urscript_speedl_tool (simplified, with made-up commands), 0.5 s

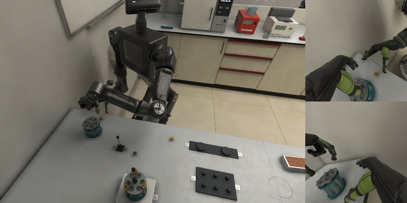R -334 768 736, -19 37 -91, -98 -16 14, 96, tips 15 -12 123, 21 106 124, 4 106 125, -13 107 122, -28 104 102. L -325 680 658, -1 100 1, 83 1 -56, 59, tips 15 -9 124, 24 -84 125, 6 -83 125, -10 -40 66, -21 -39 60. Base. Camera 824, 1 69 73, 100 -1 0

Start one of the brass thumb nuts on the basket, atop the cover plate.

right: speedl(in_tool([0.000, 0.001, 0.000, 0.00, 0.00, 0.00]), a=5)
right: rq_move(0)
right: set_thumb([0.000, 0.000, 0.000])
right: set_index([0.000, 0.000, 0.000])
right: set_middle([0.000, 0.000, 0.000])
right: set_ring([0.000, 0.000, 0.000])
right: set_little([0.000, 0.000, 0.000])
left: speedl(in_tool([0.071, -0.031, 0.105, -0.02, 0.01, 0.43]), a=5)
left: rq_move(165)
left: set_thumb([0.000, -0.016, 0.000])
left: set_index([0.000, 0.020, 0.000])
left: set_middle([0.000, 0.019, 0.000])
left: set_ring([0.000, 0.000, 0.000])
left: set_little([0.000, 0.000, 0.000])
set_base([0.000, 0.000, 0.000])
